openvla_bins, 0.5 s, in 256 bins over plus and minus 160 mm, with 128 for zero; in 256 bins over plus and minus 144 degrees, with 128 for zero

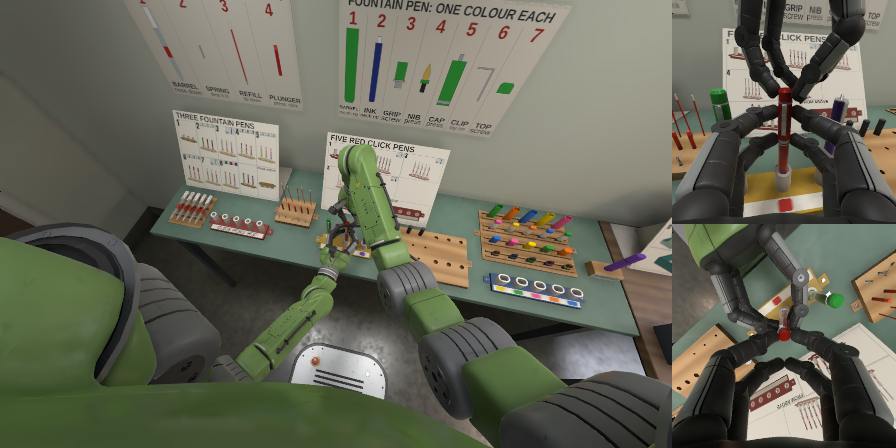R 52 -16 816, 0 52 85, -67 -63 39, 13, tips 18 -14 147, 18 15 147, -18 8 144, -18 -7 144. L 36 21 850, 36 -79 50, 93 31 -19, 10, tips 19 14 146, 18 -12 146, -18 -13 146, -18 14 146. Base. Camera 840, 0 -52 -86

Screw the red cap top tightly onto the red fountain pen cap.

117 124 130 128 105 90 45 128 123 127 128 132 128 128 135 129 128 120 130 128 128 128 128 128 128 0 128 128 128 128 128 128 128 128 128 128 128 128 128 128 128
